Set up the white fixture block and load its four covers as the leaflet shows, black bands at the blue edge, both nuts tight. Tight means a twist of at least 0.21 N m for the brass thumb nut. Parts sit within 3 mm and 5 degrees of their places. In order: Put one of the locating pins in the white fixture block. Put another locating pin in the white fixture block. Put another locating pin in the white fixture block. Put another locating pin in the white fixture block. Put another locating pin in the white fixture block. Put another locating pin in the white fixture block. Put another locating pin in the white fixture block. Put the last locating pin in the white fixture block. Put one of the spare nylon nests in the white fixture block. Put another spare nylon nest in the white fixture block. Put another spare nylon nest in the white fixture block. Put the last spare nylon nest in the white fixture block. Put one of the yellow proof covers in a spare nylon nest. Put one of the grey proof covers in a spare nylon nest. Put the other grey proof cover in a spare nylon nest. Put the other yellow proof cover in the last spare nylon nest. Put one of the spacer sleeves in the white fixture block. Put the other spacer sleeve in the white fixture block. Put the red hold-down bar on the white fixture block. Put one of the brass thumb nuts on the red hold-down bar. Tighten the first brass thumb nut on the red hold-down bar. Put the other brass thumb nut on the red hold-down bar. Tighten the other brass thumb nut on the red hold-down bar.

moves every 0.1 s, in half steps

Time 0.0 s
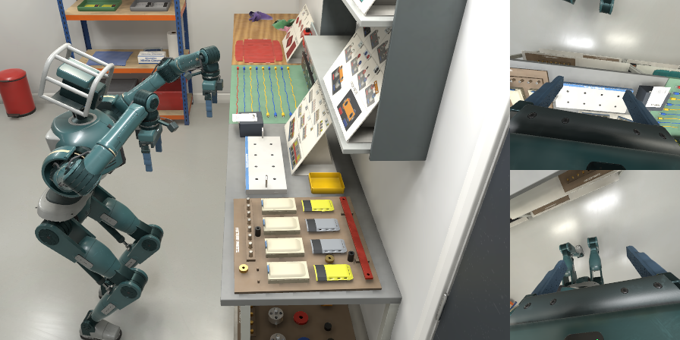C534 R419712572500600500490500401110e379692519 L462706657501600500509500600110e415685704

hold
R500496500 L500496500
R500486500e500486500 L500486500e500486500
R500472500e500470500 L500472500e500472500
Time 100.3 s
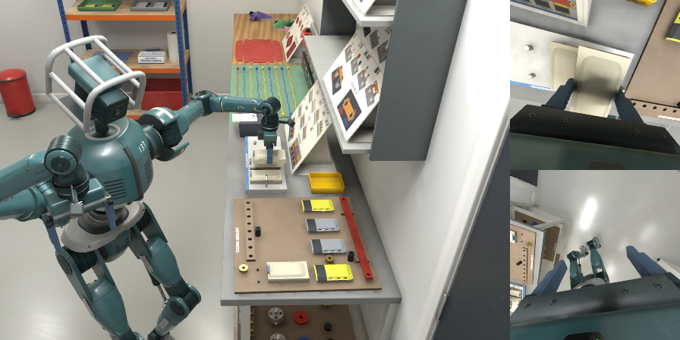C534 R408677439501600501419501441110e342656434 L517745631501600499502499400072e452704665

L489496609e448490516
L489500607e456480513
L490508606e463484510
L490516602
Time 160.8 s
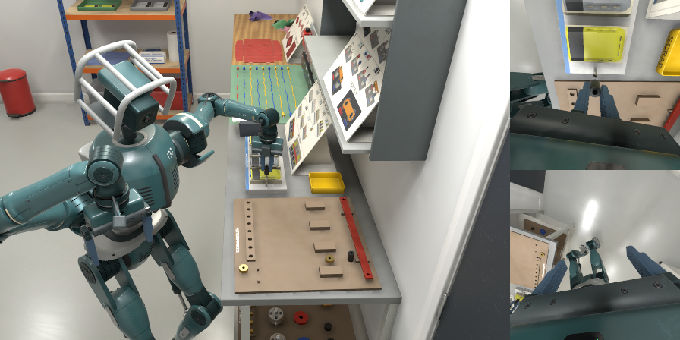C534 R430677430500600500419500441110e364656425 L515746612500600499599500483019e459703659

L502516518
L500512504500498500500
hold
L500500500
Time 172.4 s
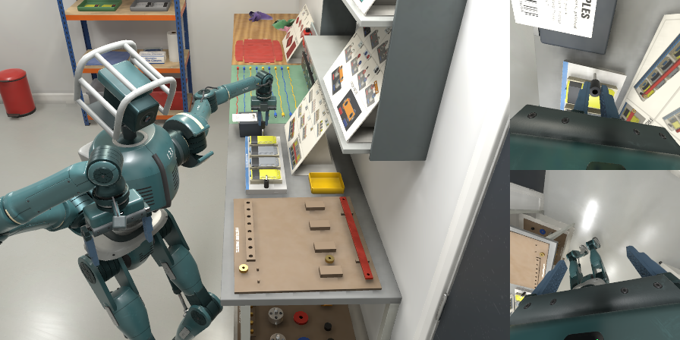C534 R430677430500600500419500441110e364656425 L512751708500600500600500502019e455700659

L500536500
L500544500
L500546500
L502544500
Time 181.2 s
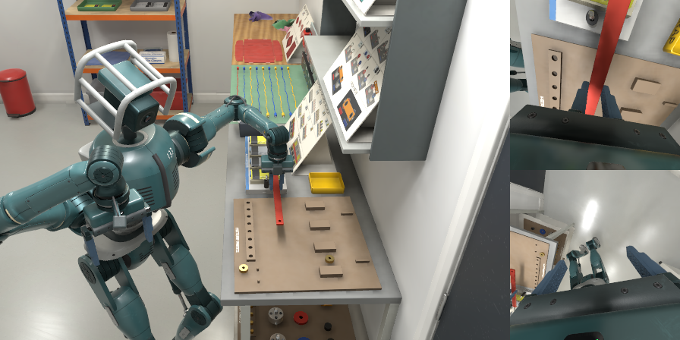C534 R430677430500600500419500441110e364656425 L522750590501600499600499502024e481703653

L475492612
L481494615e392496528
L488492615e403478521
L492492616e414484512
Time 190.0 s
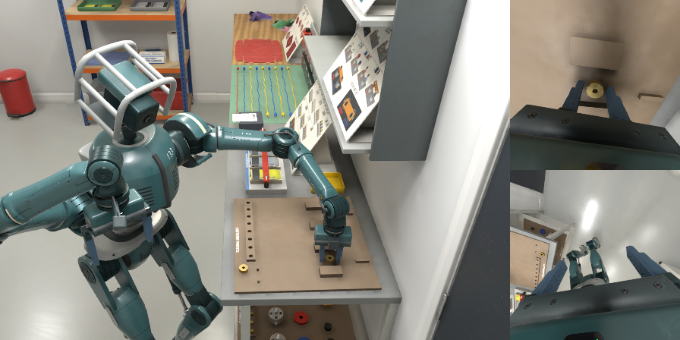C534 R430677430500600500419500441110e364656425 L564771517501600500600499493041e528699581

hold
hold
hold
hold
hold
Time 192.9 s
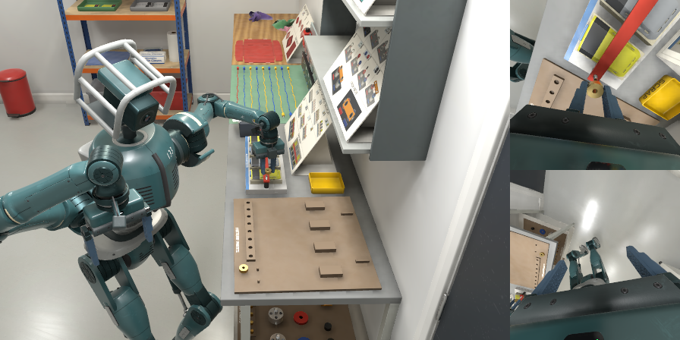C534 R430677430500600500419500441110e364656425 L515750612500600500593500536028e458704659

L494514513
hold
hold
hold
L500506498
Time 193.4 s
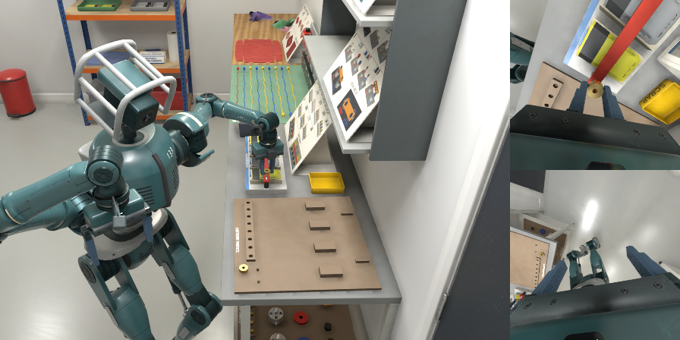C534 R430677430500600500419500441110e364656425 L515751613500600500593500536028e457704659

L500512500
L500516500
L500516500e500504500
L500516500e496508502
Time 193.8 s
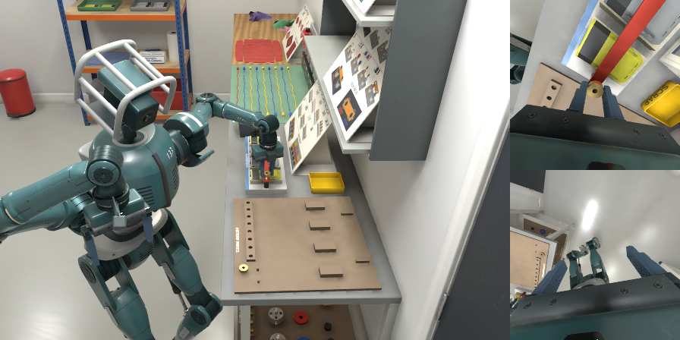C534 R430677430500600500419500441110e364656425 L515754613500600500593500536028e456704659

L500514500
L500508500
hold
hold
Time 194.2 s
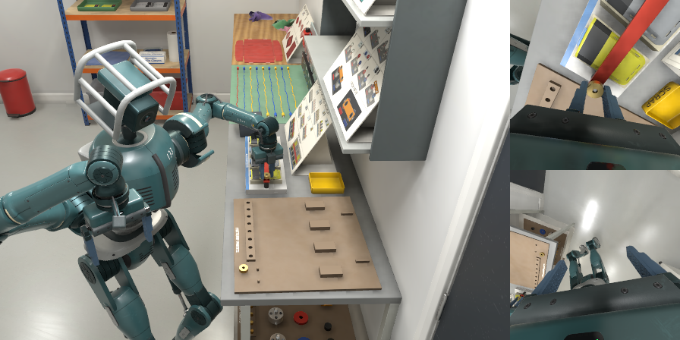C534 R430677430500600500419501441110e364656425 L515756613500600500593500536028e456704659

L500502500500544498500
L500502500500588498500e498496500
L500502500500610500500
L502502500500610500500e502494500
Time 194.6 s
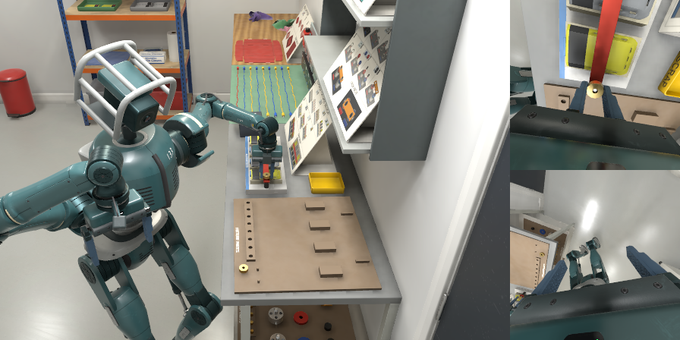C534 R430677430500600500419500441110e364656425 L515756613500600500599500487028e456703659

L502502500500610500500
L502502500500610500500e502494500
L502502500500612500500
L502502500500612500500e502496500
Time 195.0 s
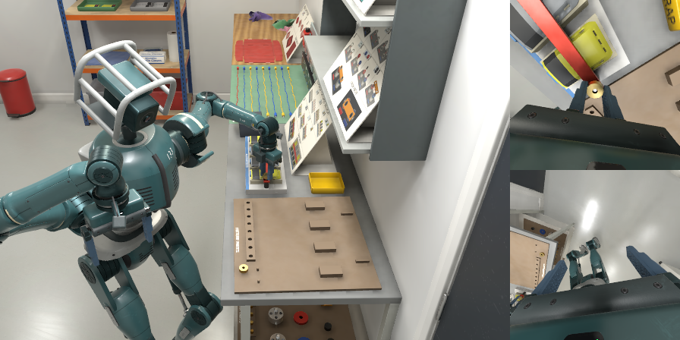C534 R430677430500600500419501441110e364656425 L515756613500600500561500421028e456701659

L502502498500612500500
L502502498500612500500e502498500
L502502498500610500500
L502502498500610500500e498500502
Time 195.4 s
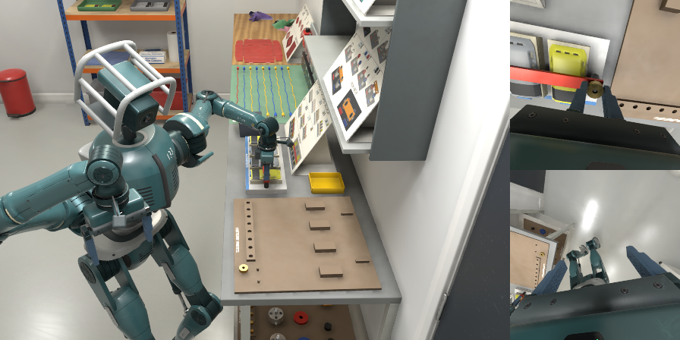C534 R430677430500600500419500441110e364656425 L515756613500600501486501401027e457700659

L502502498498610500500
L502502498498612500500e500494500
L502502498500612500500
L502502498500612500500e498498502
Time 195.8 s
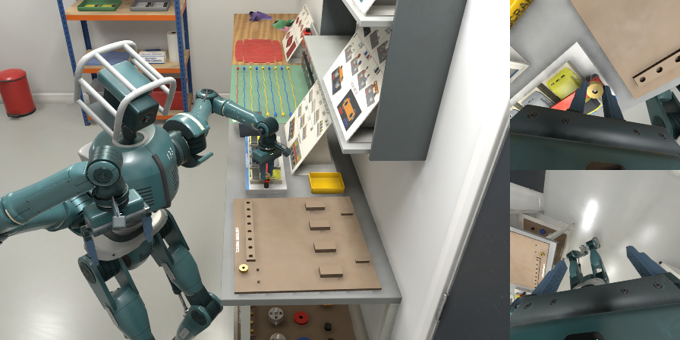C534 R430677430500600500419501441110e364656425 L515756613500600501420501440027e457699659

L502502498500610500500
L500502498500610500500e500498500
L500502498500610500500
L500502498500612502500e502498500
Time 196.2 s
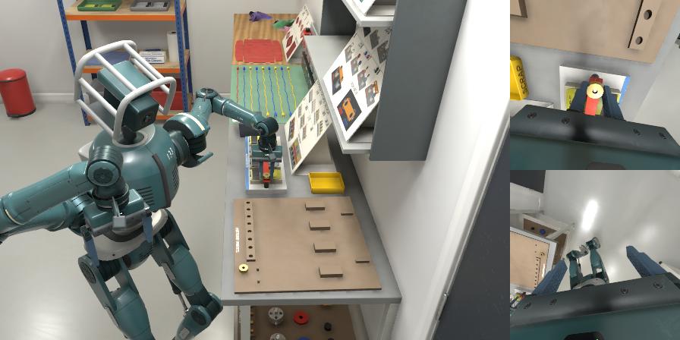C534 R430677430500600500419500441110e364656425 L515756613501600501401501515027e456698659

L500502498500612502500
L500502498500610502500e500498502
L500502498500612500500
L500500498500612500500e500498500
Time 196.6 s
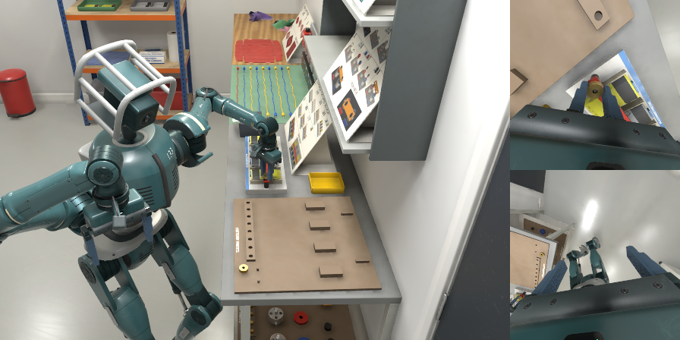C534 R430677430500600500419500441110e364656425 L515756613501600500442500581027e456697659

L500500498500610502500
L500500498500610502500e506498499
L500500498500612500500
L500500498500604500500e500500500
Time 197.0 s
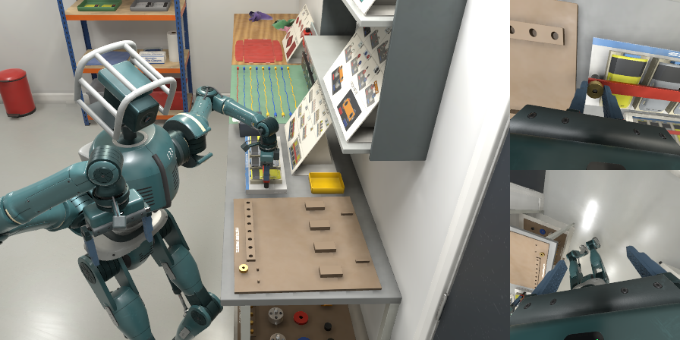C534 R430677430500600500419500441110e364656425 L515756613500600500507500600027e457696660

L500500498500566500500
L500500498500528500500
hold
hold
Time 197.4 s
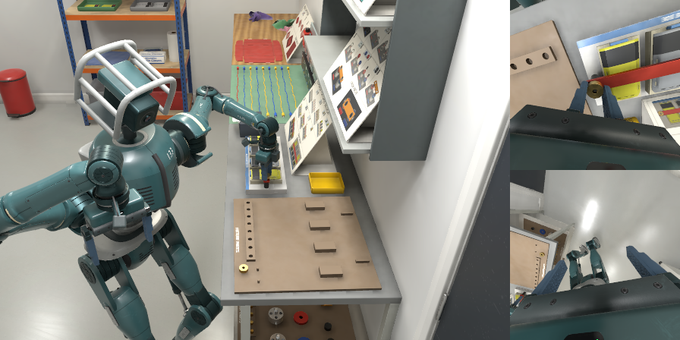C534 R430677430500600500419500441110e364656425 L515756613500600500545500589027e457696660

L500500498500498500514
L500500498500498500510
hold
hold
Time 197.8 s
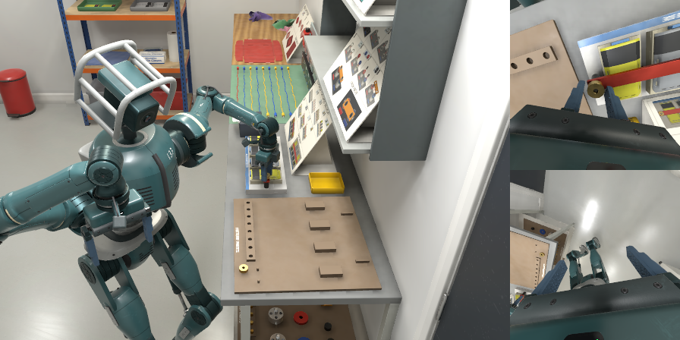C534 R430677430500600500419500441110e364656425 L515756612500600500545500589037e457696659

L500500502500492500500
L500500500500456500500
L500500500500416500500e502504498
L500500500500396500500
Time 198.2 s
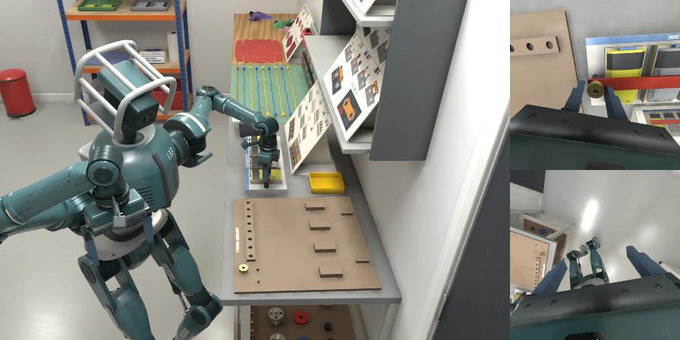C534 R430677430500600500419500441110e364656425 L515756613500600500517500599037e457696659

L500500500500392500500e496508502
L500500500500390500500
L502500500500390500500e500508500
L502500500500390500500
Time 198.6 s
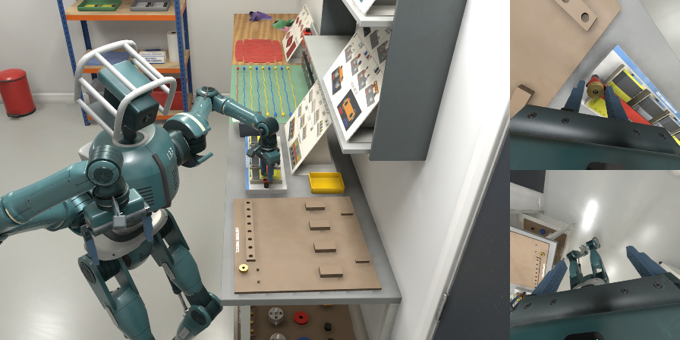C534 R430677430500600500419500441110e364656425 L515756613500600500442500582037e457697659

L500500500500390498500e500506498
L500502500500390500500
L500500500500390500500e500506500
L500500500500390500500
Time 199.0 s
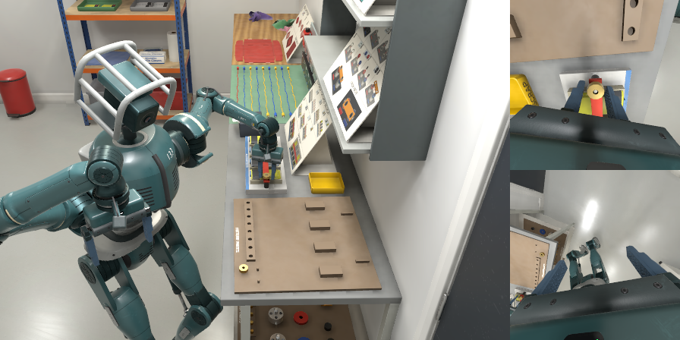C534 R430677430500600500419500441110e364656425 L515756613500600500401500517037e457698659

L500500500500390500500e498510500
L500500500500390500500
L500500500500390500500e496508502
L500500500500392500500
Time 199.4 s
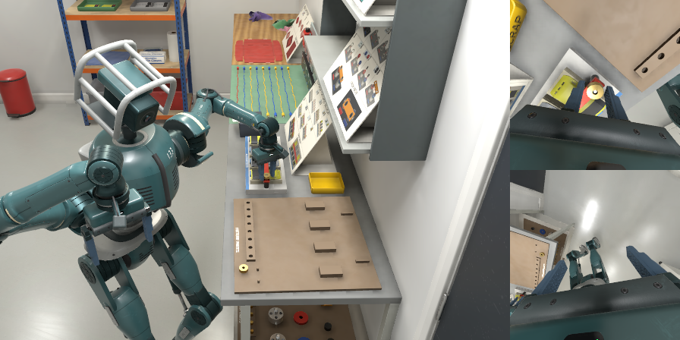C534 R430677430500600500419500441110e364656425 L515756613500600500418500442037e457699659

L500500500500390500500e498512500
L500500500500390500500
L502500500500390500500e500506500
L500500500500390500500
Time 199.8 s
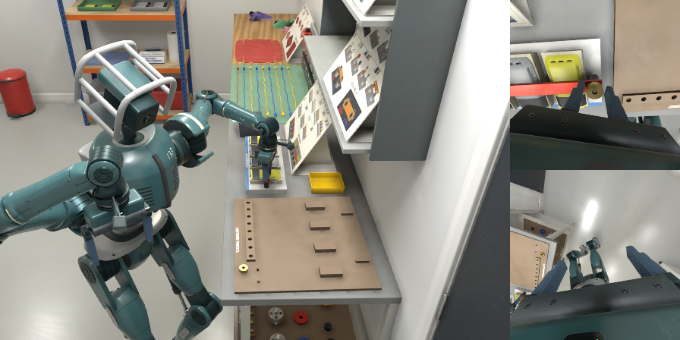C534 R430677430500600500419500441110e364656425 L515756613500600500473500404037e457700659

L500500500500390500500e498508500
L500500500500390500500
L500500500500390500500e504510496
L500500500502392500500
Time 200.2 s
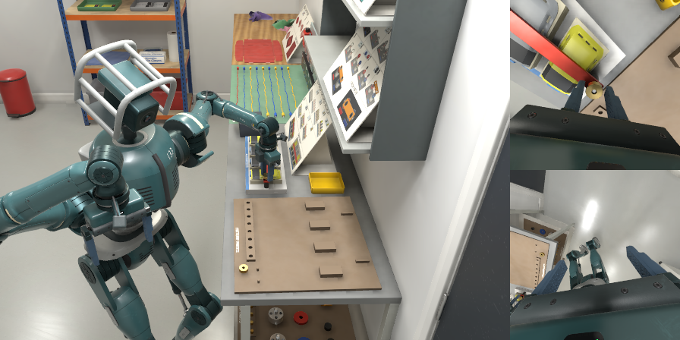C534 R430677430500600500419500441110e364656425 L515756613500600500558500418037e456701659

L500500500500390500500e500512498
L500500500500390500500
L502500500500390500500e500508500
L500500500500390500500
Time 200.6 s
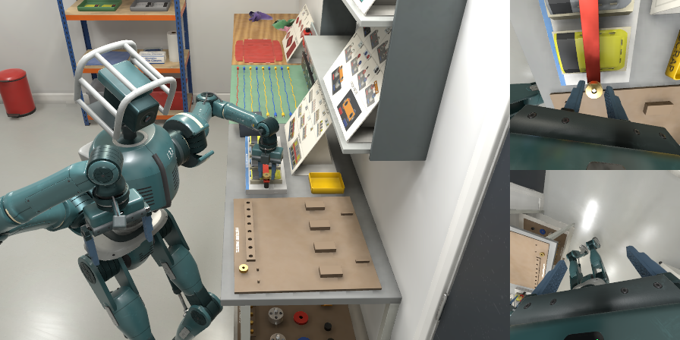C534 R430677430500600500419500441110e364656425 L515756613500600500596500474037e456703659

L500500500500398500500e498510500
L500500500500434500500
hold
hold
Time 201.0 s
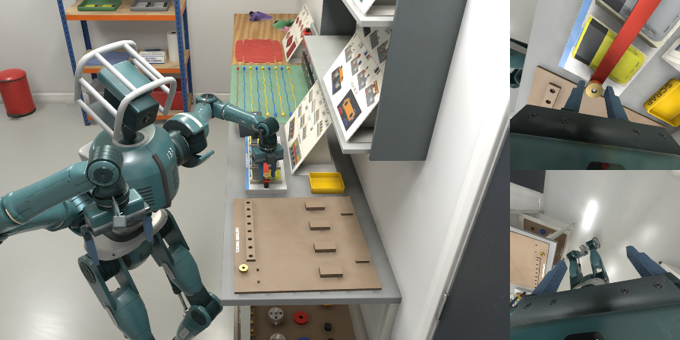C534 R430677430500600500419500441110e364656425 L515756613501600500595499532037e456704659

L500500500500500500463
hold
hold
hold
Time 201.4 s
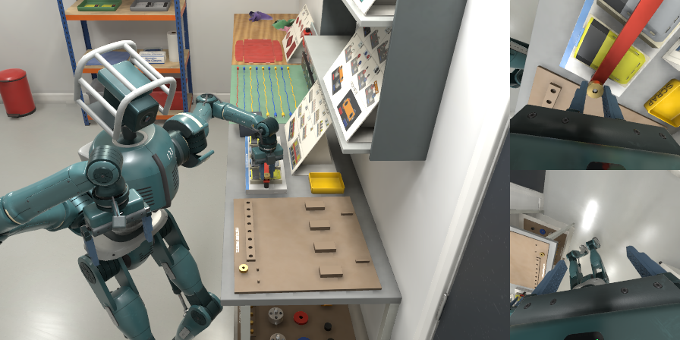C534 R430677430500600500419501441110e364656425 L515756613500600500595500532028e456704659

L504500500500508500500
L504500500500544500500
L504500500500584498500e500496500
L504500500500606500500
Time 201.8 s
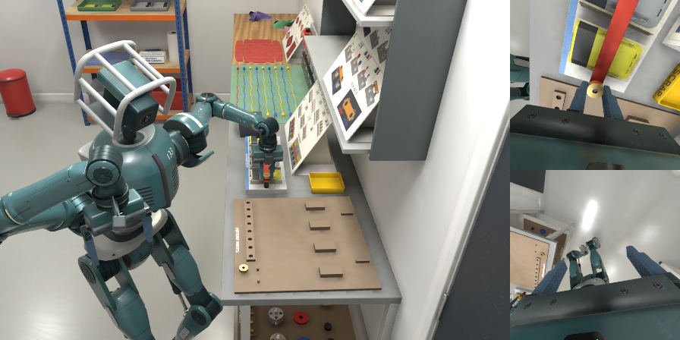C534 R430677430500600500419501441110e364656425 L515756613500600500599500512027e456703659

L504500500500610500500e500496502
L504500500500612498500
L504500500500612498500e500496500
L504500500500612500500
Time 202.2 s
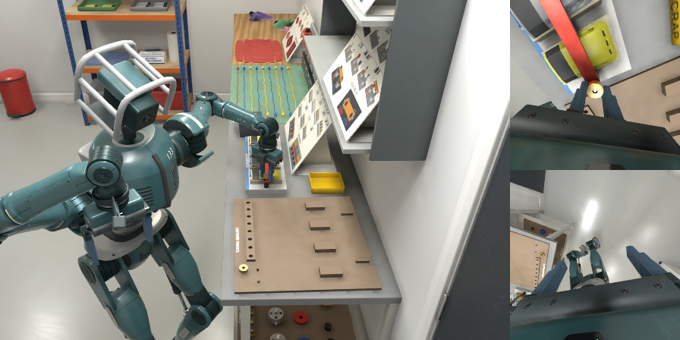C534 R430677430500600500419501441110e364656425 L515756613500600500579500439027e456702659

L506500501500612500500e504494500
L506500501500612500500
L506500499500612498500e498498502
L506500499498612498500
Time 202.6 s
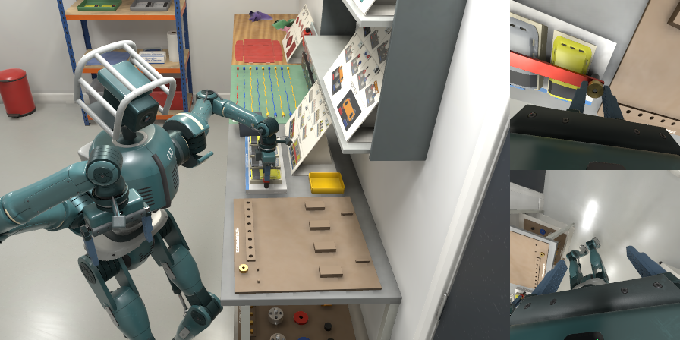C534 R430677430500600500419501441110e364656425 L515756613500600501513501401027e457700659

L506500499498612500500e502498500
L506500499498612500500
L506500499498612500500e502496500
L504500498498612498500
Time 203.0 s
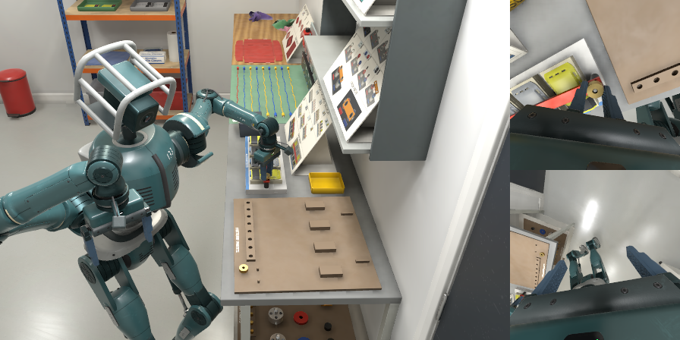C534 R430677430500600500419501441110e364656425 L515756613500600501431500427027e457699659

L504500496498612498500e498500500
L504500496498612500500
L504500496498612500500e502498500
L504500496498612500500
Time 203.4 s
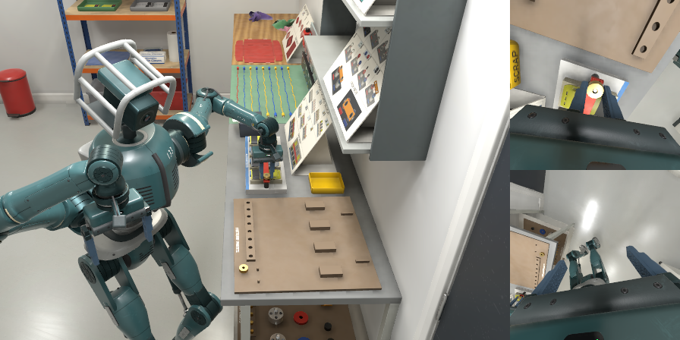C534 R430677430500600500419500441110e364656425 L515756613500600501400500497027e457698659

L504500496498612500500e504498498
L502500496500612500500
L502500496500612500500e502496500
L502500496500612500500
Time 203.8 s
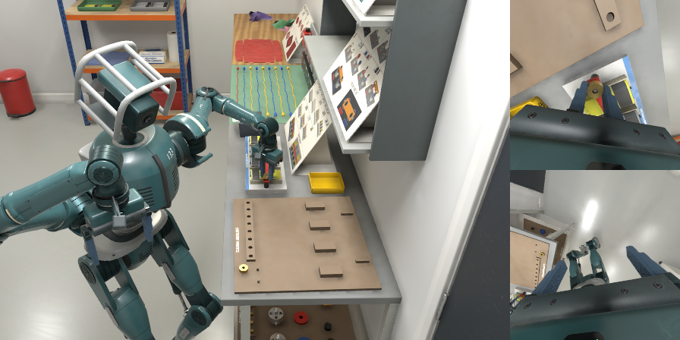C534 R430677430500600500419500441110e364656425 L515756613501600501427500569027e457697659

L502500496500612500500e502496500
L502500498500612502500
L502500498500612502500e500500502
L502500498500612500500
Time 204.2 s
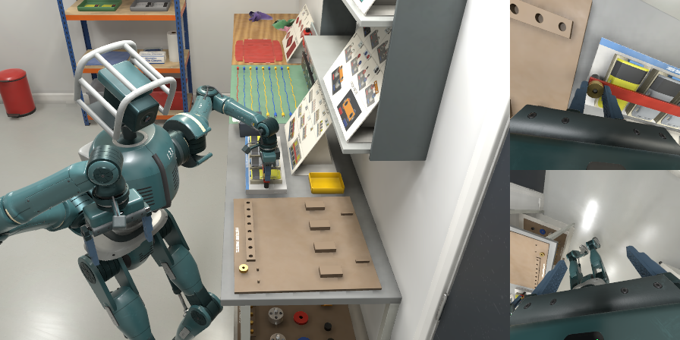C534 R430677430500600500419500441110e364656425 L515756613500600500497500600027e457696659

L502500498500604500500e504500498
L502500498500568500500
hold
L502500498500506500500
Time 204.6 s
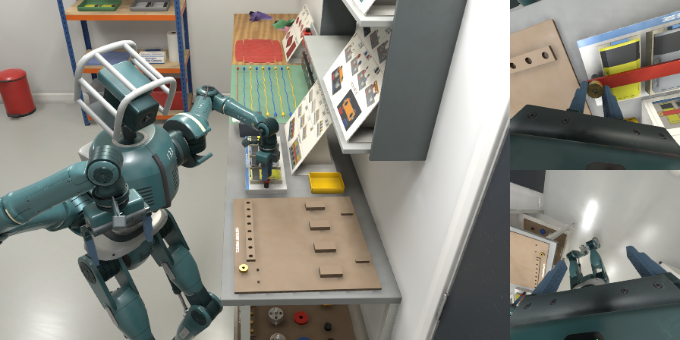C534 R430677430500600500419500441110e364656425 L515756613500600501545499589027e457696659

hold
L502500498500502500514
L502500498500502500510
L500500500500500500500
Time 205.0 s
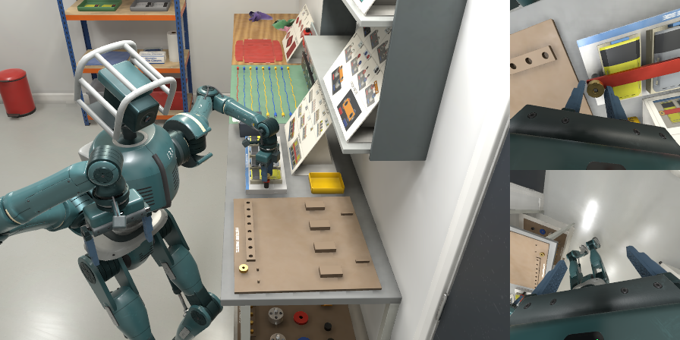C534 R430677430500600500419500441110e364656425 L515756612500600500546499589036e457696659

hold
L500500502500492500500
L500500500500458500500
L500500500500418500500e500504500
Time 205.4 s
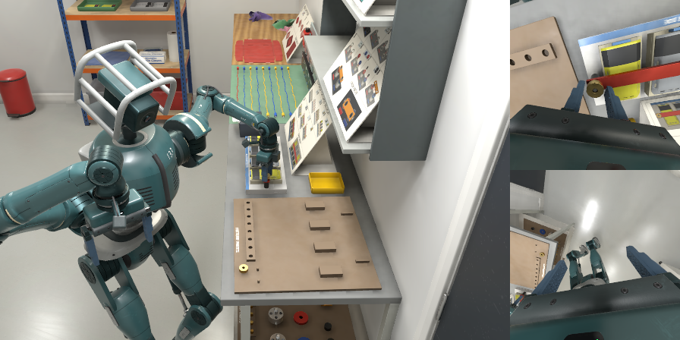C534 R430677430500600500419500441110e364656425 L515756613500600501535499594037e457695659

L500500500500394500500
L500500500500390500500e498510500
L500500500500390500500
L500502500500390500500e500504500
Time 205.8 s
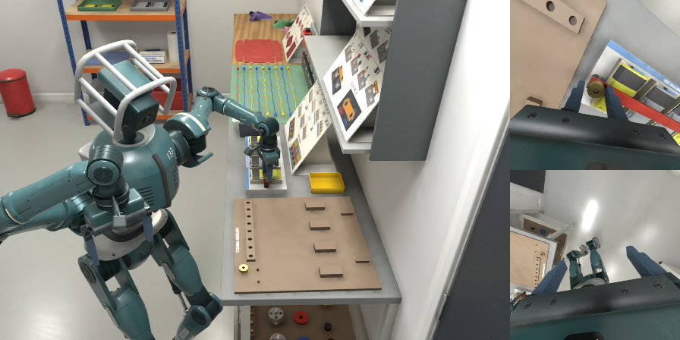C534 R430677430500600500419500441110e364656425 L515756613500600500460500592037e457697659

L500502500500390500500e500504500
L500500500500392500500e496510502
L500498500500390498500
L500500500500390498500e498504500
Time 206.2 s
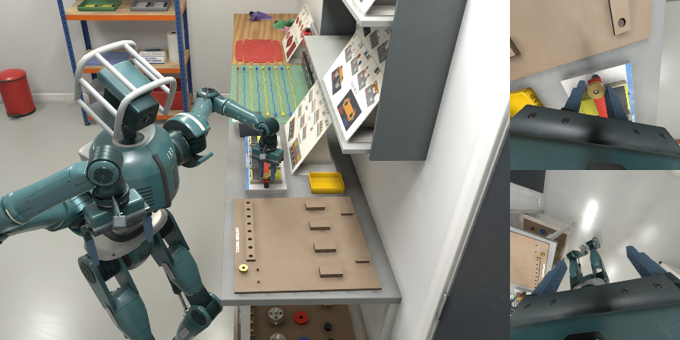C534 R430677430500600500419500441110e364656425 L515756613500600500407500537037e457698659

L500500500500390500500
L500500500498390500500e500508498
L500500500500390500500
L500500500500392500500e498512500
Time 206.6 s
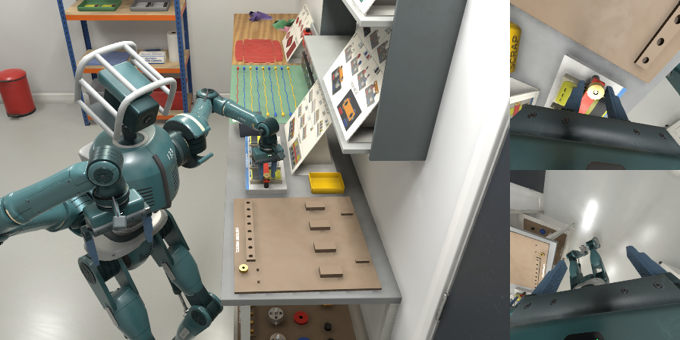C534 R430677430500600500419500441110e364657425 L515756613500600500408500460037e457698659

L500500500500392500500
L500500500500390500500e496508502
L500502500500390500500
L500500500500390500500e498510500
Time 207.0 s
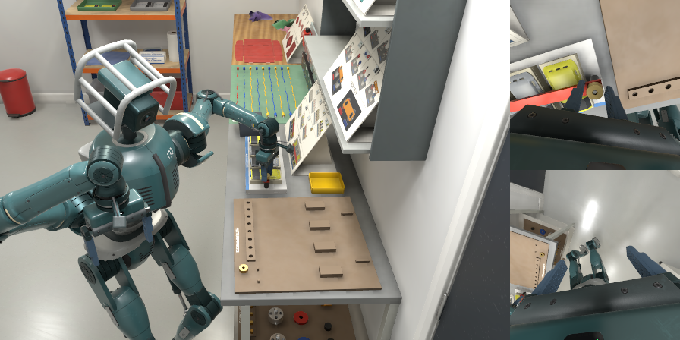C534 R430677430500600500419500441110e364656425 L515757613500600500463500407037e457700659

L500500500500390500500
L500500500500390500500e500506500
L500500500500390500500
L500498500500390500500e498510500
